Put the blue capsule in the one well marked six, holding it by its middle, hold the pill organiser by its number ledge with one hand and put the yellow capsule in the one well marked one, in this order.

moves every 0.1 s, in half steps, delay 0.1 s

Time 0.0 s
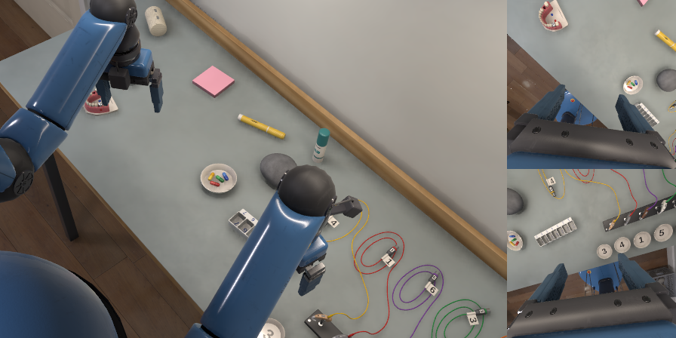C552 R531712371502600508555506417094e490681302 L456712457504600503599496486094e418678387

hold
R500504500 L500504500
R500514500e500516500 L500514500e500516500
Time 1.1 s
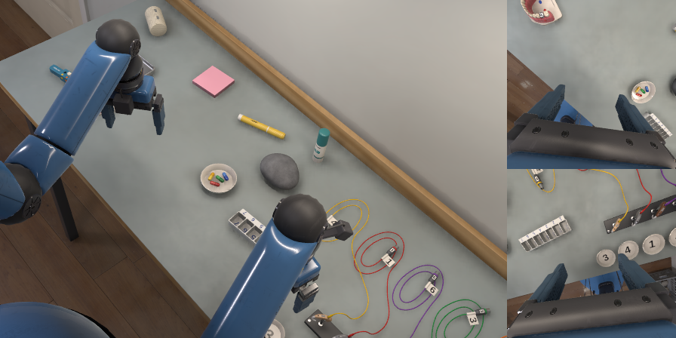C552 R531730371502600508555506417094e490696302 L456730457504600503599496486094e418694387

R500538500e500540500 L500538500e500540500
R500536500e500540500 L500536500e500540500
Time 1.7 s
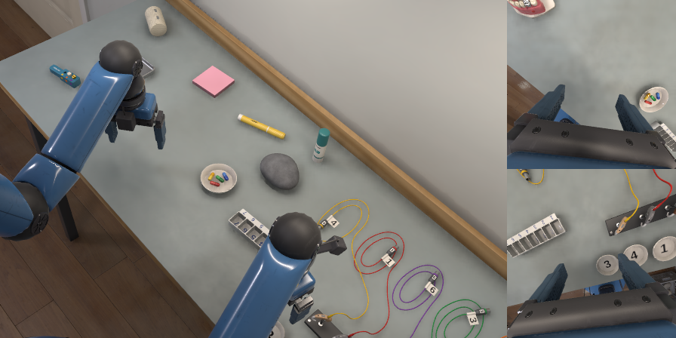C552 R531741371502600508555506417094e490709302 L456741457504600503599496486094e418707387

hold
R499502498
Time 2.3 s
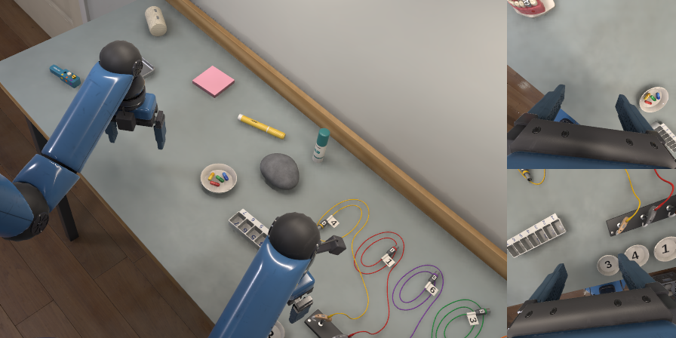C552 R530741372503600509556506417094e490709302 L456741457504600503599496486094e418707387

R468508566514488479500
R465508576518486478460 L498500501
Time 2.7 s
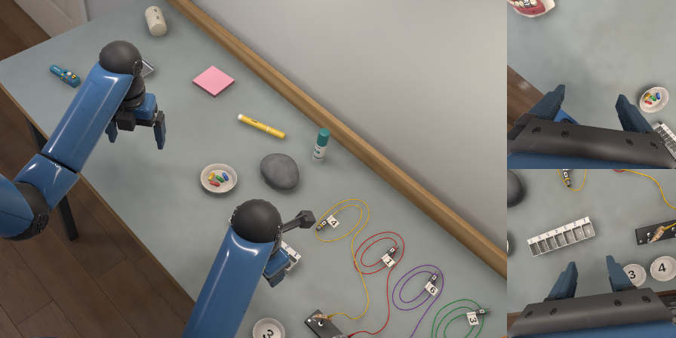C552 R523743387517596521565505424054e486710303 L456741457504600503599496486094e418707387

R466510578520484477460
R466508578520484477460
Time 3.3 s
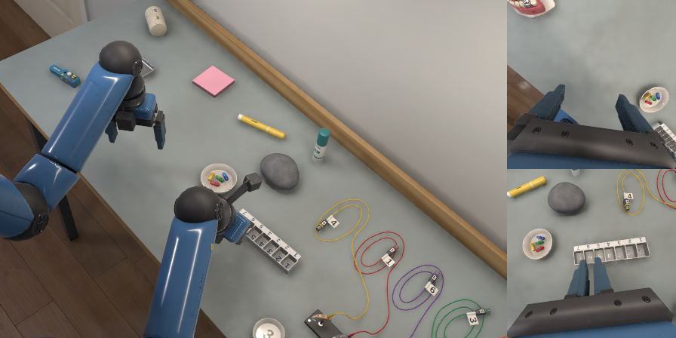C552 R512746413535583543578500437014e479709308 L456741457504600503599496486094e418707387

R469508575518484478500
R469506568516486478500
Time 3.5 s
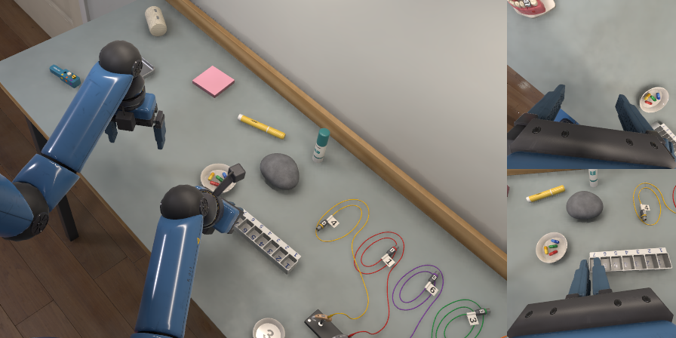C552 R508748421539576551581497442011e478708311 L456741457504600503599496486094e418707387

R475506554514490483500
R484504536509492489500
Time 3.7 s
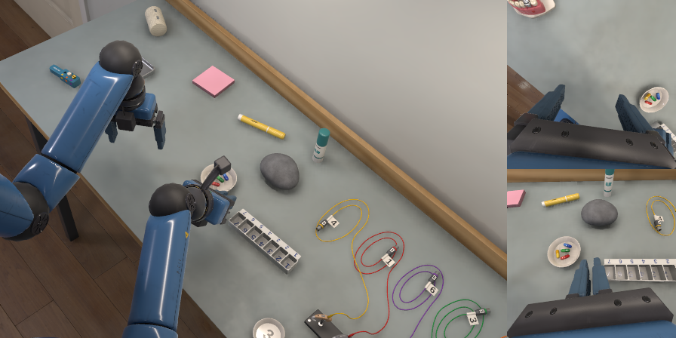C552 R505749428542570557584494446011e476706314 L456741457504600503599496486094e418707387

R493502517
hold
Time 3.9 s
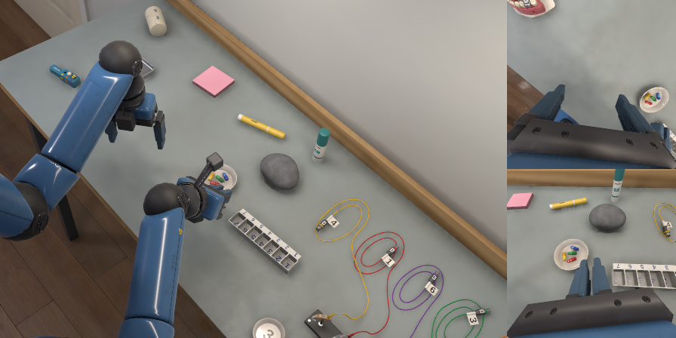C552 R503749432543567560585492448011e475705316 L456741457504600503599496486094e418707387

R500498500502500499500
hold
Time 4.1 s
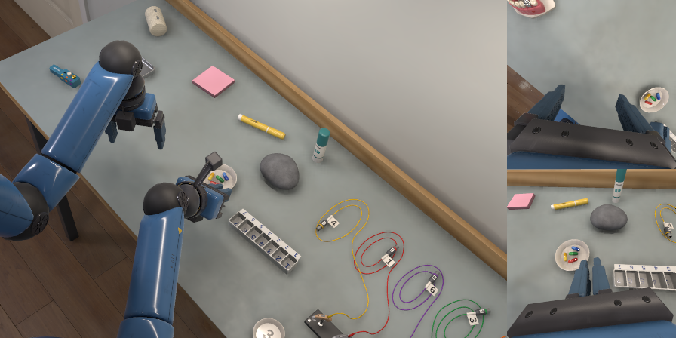C552 R503749432543567560585492448011e475705317 L456741457504600503599496486094e418707387

R500500500
hold
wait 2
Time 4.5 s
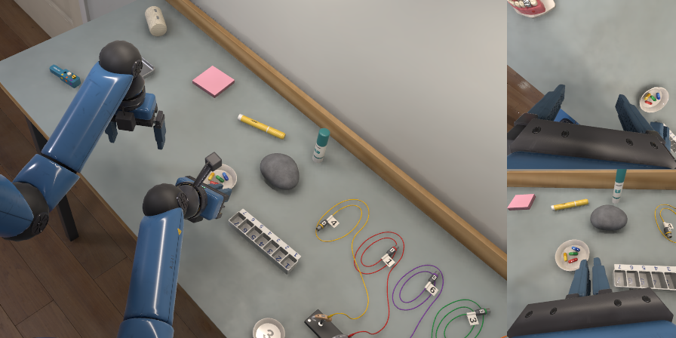C552 R503749432544567561585492448011e475705316 L456741457504600503599496486094e418707387

R493500523
R481502548
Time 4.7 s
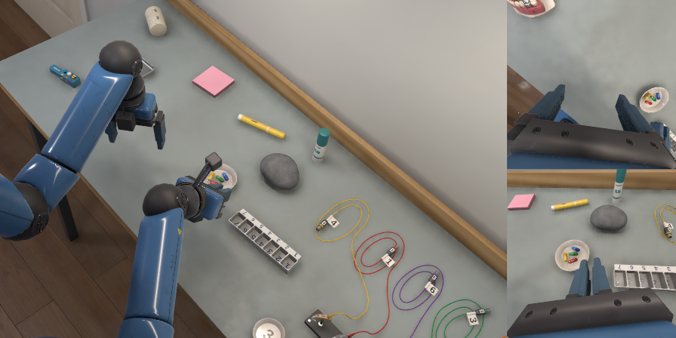C552 R503749432544567560585492448011e475705316 L456741457504600503599496486094e418707387

R475502562
R474504565501502502500
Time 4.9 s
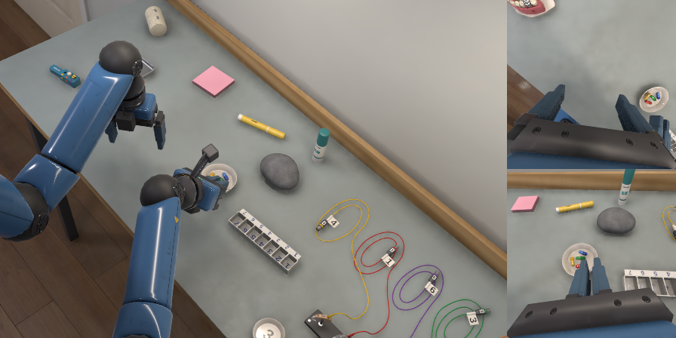C552 R501749439544567561585492447011e475702322 L456741457504600504599496486094e418707387

R477504555
R483506541
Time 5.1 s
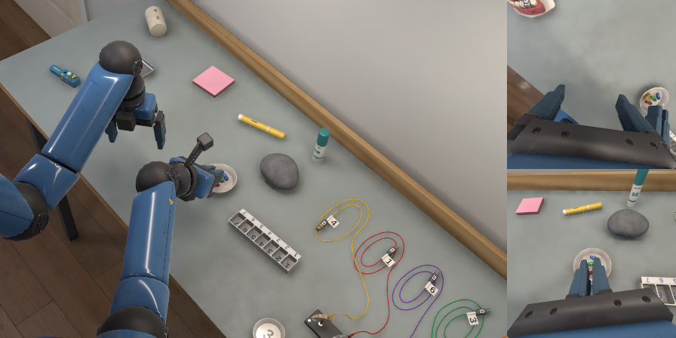C552 R498750446544567560584493447011e473697330 L456741457504600503599496486094e418707387

R491512519
R499516503
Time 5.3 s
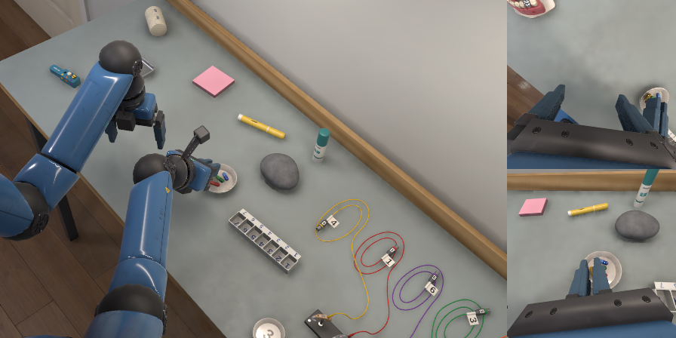C552 R496751450544567560584493447011e473692336 L456741457504600503599496486094e418707387

R501518497
R502514499
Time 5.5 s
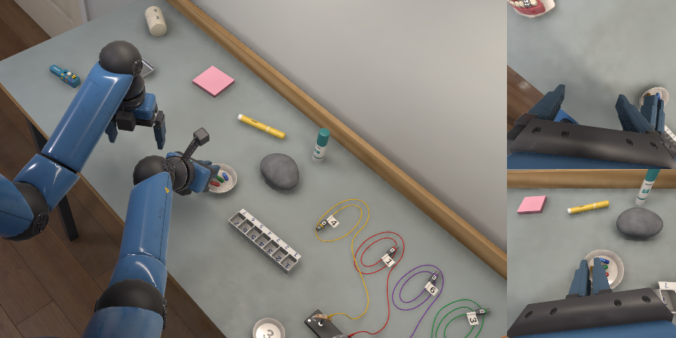C552 R497753449544567560584493447011e472691337 L456741457504600503599496486094e418707387

R500512500
R502508499
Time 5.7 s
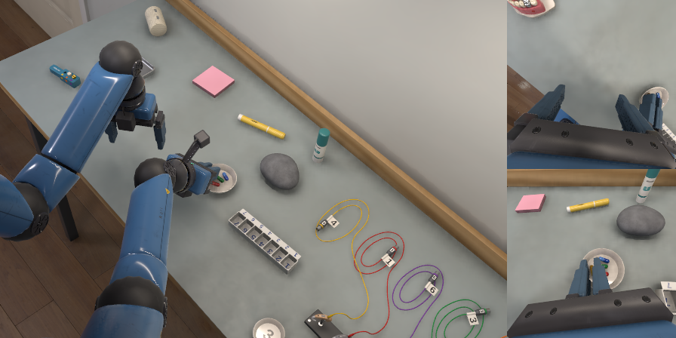C552 R497755450544567560584493447011e473690338 L456741457504600503599496486094e418707387

R501506497
R501506497
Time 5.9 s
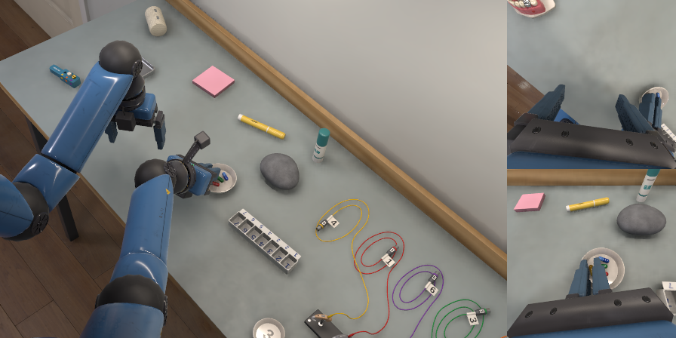C552 R497755450544567560584493447011e473690339 L456741457504600503599496486094e418707387

hold
hold
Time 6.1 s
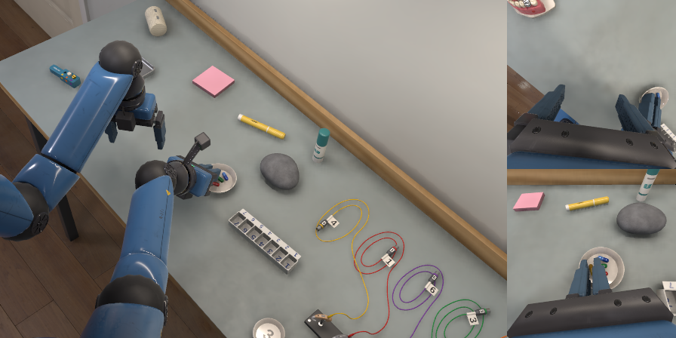C552 R497756449544567561584493447011e473690339 L456741457504600503599496486094e418707387

hold
R500500500500500500497
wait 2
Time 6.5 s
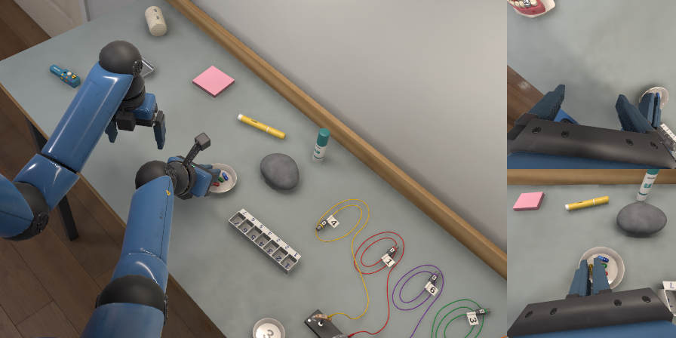C552 R497756449544567561584493447011e473690339 L456741457504600503599496486094e418707387

hold
hold
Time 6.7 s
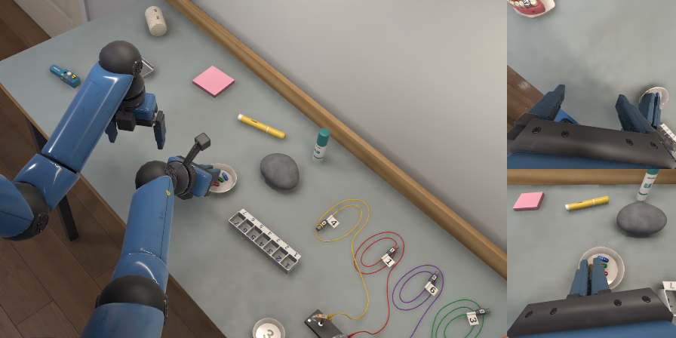C552 R497756449544567561584493447008e473690339 L456741457504600503599496486094e418707387

R500498500500500500497
hold
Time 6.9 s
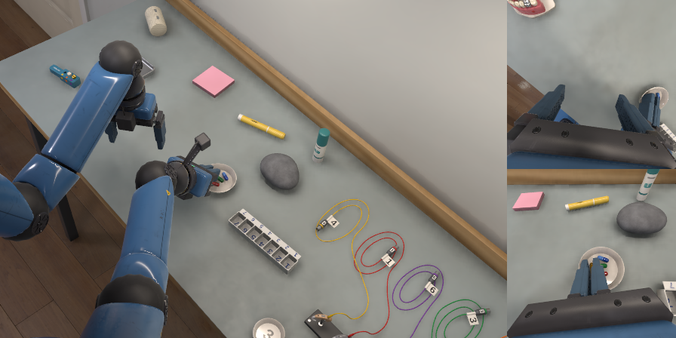C552 R497756449544567561584493447008e473690339 L456741457504600503599496486094e418707387

hold
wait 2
R498486501 L500500500500500500460
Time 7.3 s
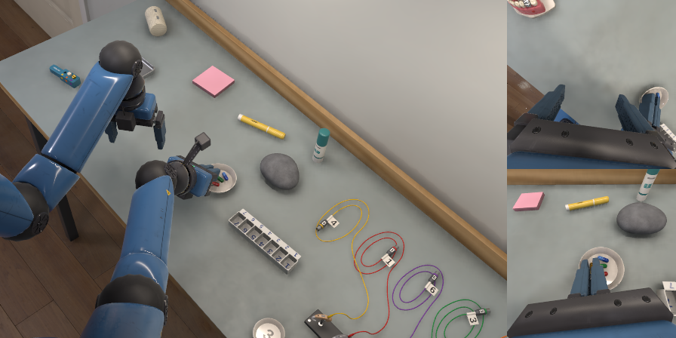C552 R497756449544567561584493447007e473690339 L456741457504600503599496486094e418707387

R499474496 L500500500500500500460
R508470470500502500500 L499498498500500500460
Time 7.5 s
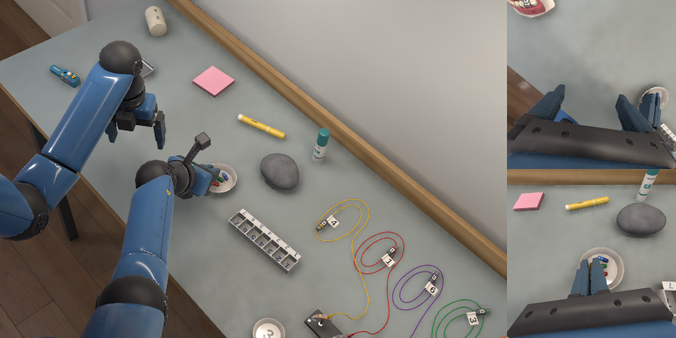C552 R497755449544567560584493447007e473690338 L456741457504600503599496486094e418707387

R518474442501504502500 L503500497504500499460
R526478421501506502500 L527508487520502496460
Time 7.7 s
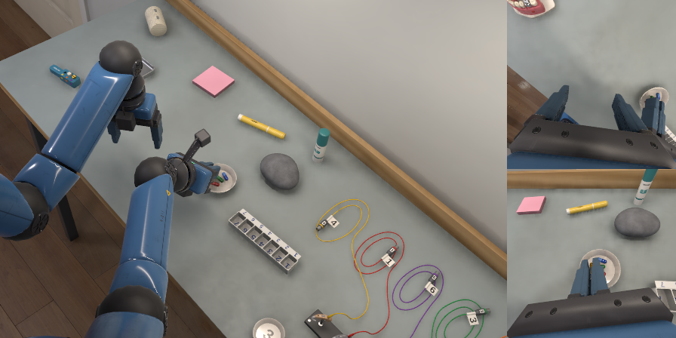C552 R498752447544567560584493446007e473694334 L456741457504600503599496486073e418707387

R535480410501506502500 L554514479538502494460
R542486407501508504500 L575520470552502492467
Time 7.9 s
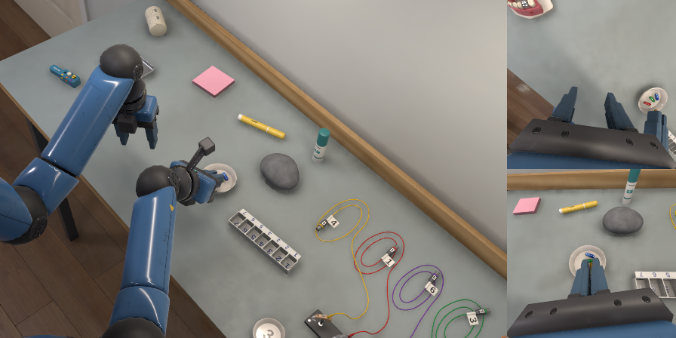C552 R500749439544567559583494445007e474701324 L458742456506599510599496485045e417708384

R545490408499508504500 L585524465560502490500
R545494410499508503500 L585526465562504489500
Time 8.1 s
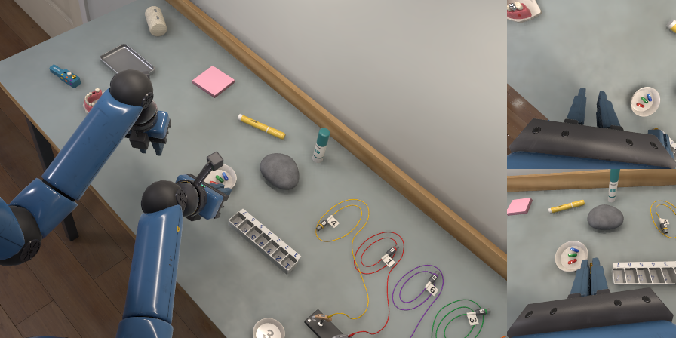C552 R504747429545568558582496443007e475706314 L466744453508596528599496483016e416711375

R547496414499506503500 L581522471557504488500
R551498415499506503500 L564518476545504490500
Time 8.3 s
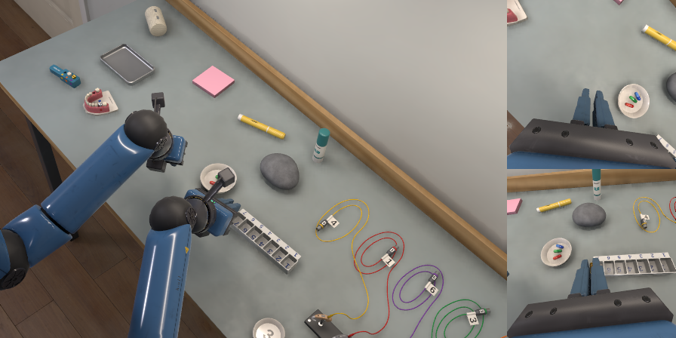C552 R509747419545569557580497440007e476710306 L476747449512586549598497482012e413713366

R553498414501508502500 L543512482531502492500
R555498416499508503500 L522506491516502497500
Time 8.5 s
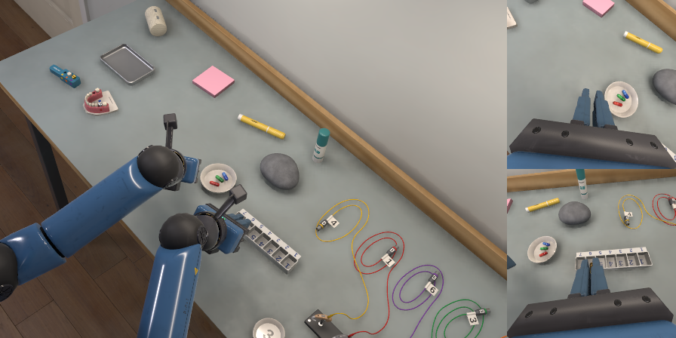C552 R515746409545569556579497439007e477712298 L483749447515576564598498480012e410714362

R557496419499508504500
R555496426499508504500
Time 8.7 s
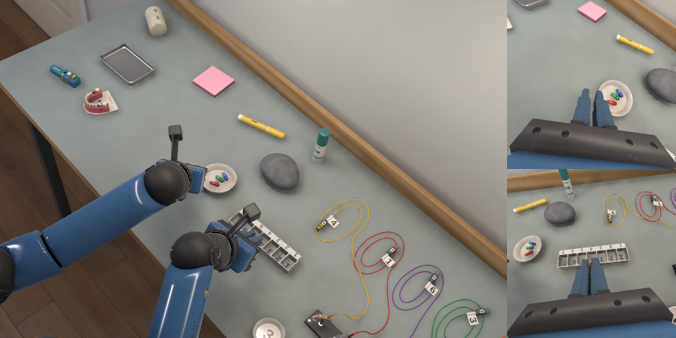C552 R521746400546570554577498437007e477714290 L486750446516571568598498479012e410714361

R552498433
R541498451500504500500
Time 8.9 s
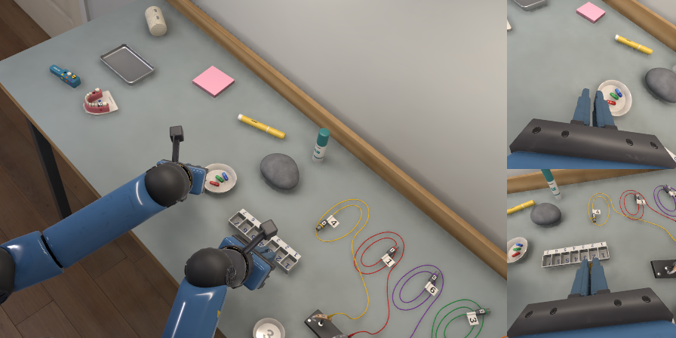C552 R527746392546571553576500435007e477714285 L486750446516571569598498479012e410714361

R528496470500504500500 L500500500
R514498485
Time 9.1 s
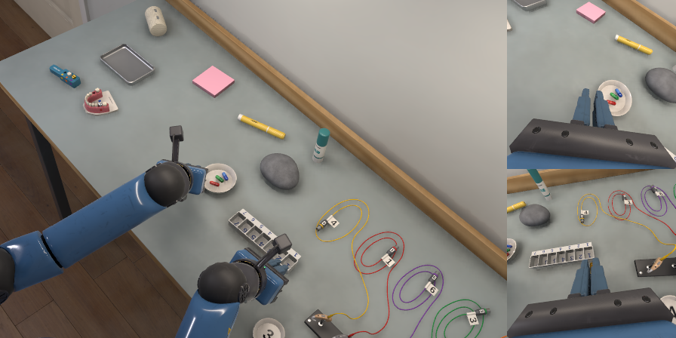C552 R532745386547571553575500434007e476715281 L486750446516571569598498479012e410714361

R505500496
hold
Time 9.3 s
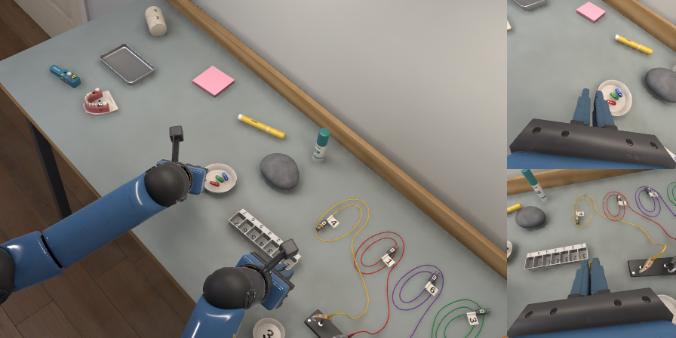C552 R534745384547571552574500433007e476715280 L486750446516571569598498479012e410714361

hold
hold
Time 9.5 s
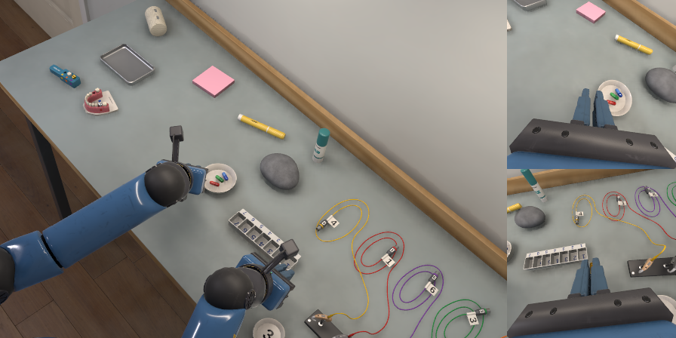C552 R534745384547571552574500433007e476715280 L486750446516571568598498479012e410714361

L521500508499502498500
L545500515499504498500
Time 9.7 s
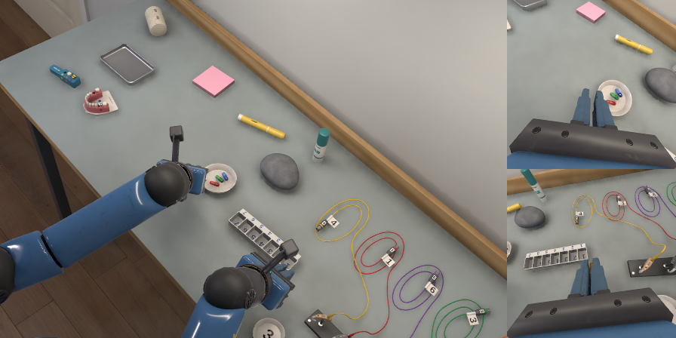C552 R534745384547571552574500433007e476715280 L486750446517571568598498479012e410714361

L559502521497504499500
L566502523497506499500
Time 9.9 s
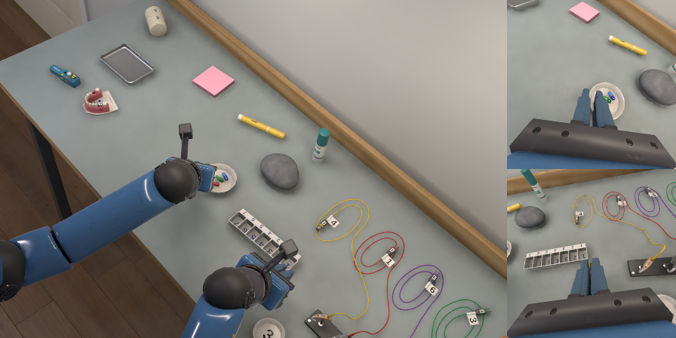C552 R534745384547571552574500433007e476715280 L492750448518571568597497477012e414713363

L557502520497506499500
L540504515497504499500
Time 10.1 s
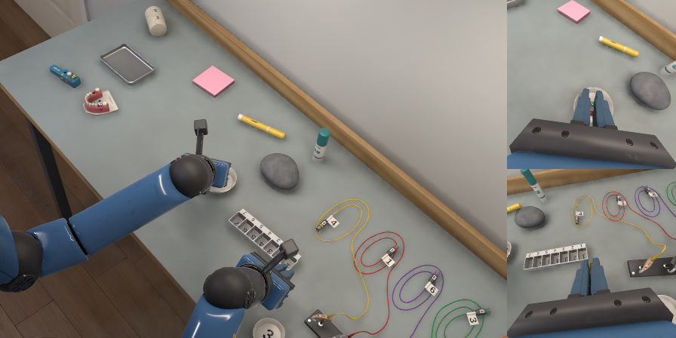C552 R534745384547571552574500433007e476715280 L500750451520572567597496475012e419712367

L521512506
L506518500
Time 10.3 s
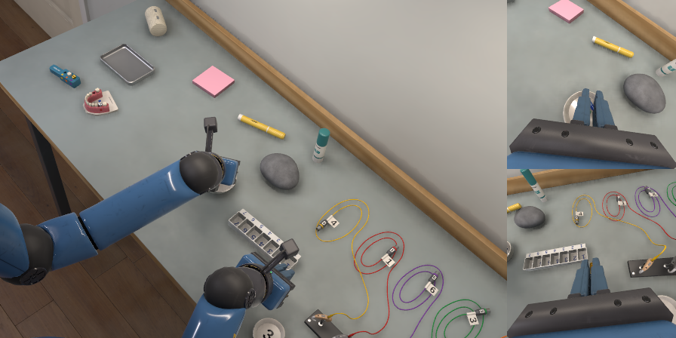C552 R534745384547571552574500433007e476715280 L503751452521572566596496474012e423711370

L500518500
L500514500
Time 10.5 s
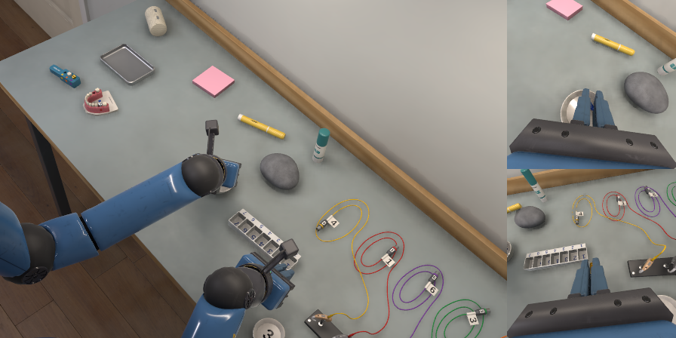C552 R534745384547571552574500433007e476715280 L504754452521572566596496474012e424710370

L500512500
L500510500500498500500
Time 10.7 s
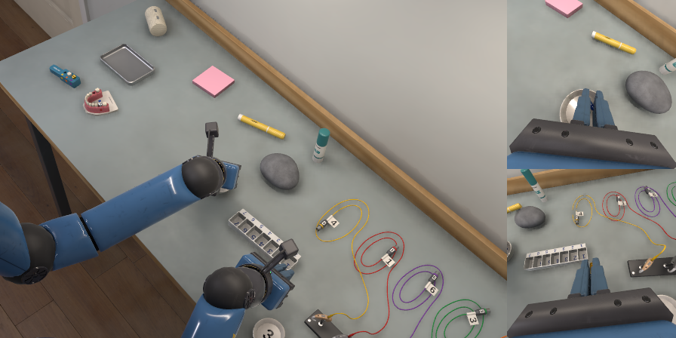C552 R534745384547571552574500433007e476715280 L504755452521572566596496474012e424710370

L500504500500484500500
L497502499500470500500
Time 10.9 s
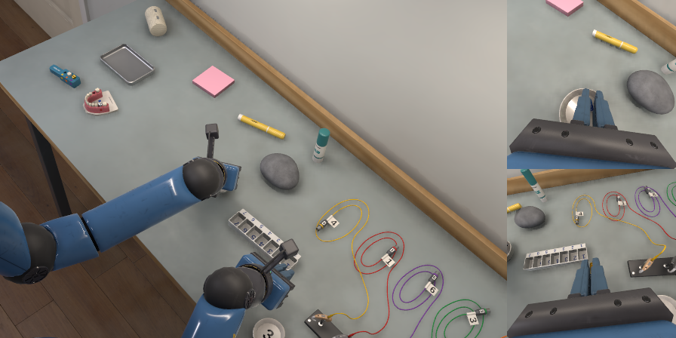C552 R534745384547571552574500433007e476715280 L504756452520572566597495476012e424710370

L497502499500466500500
L497500499500464500500
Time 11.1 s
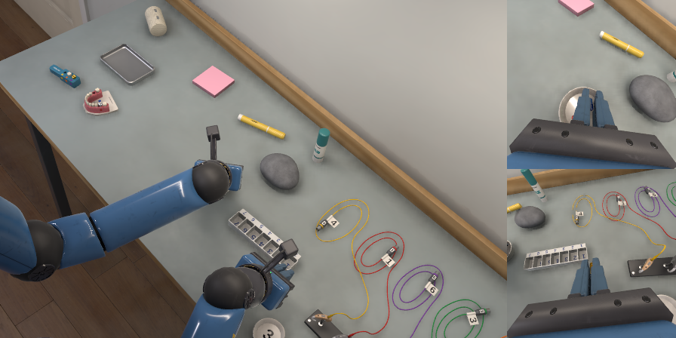C552 R534745384547571552574500433007e476715280 L503756452511572568599495488012e427709371

L497500499500464500500
L496500499500466500500
